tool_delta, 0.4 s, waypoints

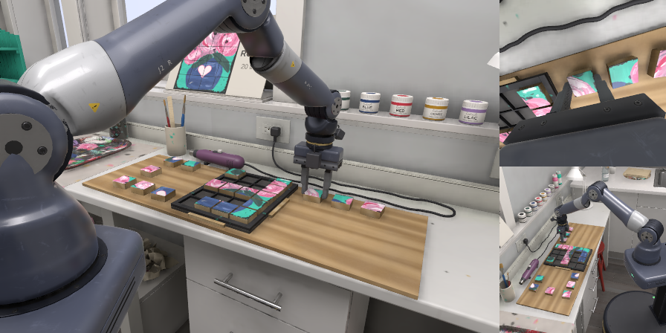R 172 350 757, 0 100 1, 87 0 -49, 44. Base. Camera 381, 0 35 94, 100 -1 0

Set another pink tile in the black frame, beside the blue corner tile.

R500490474500500490490
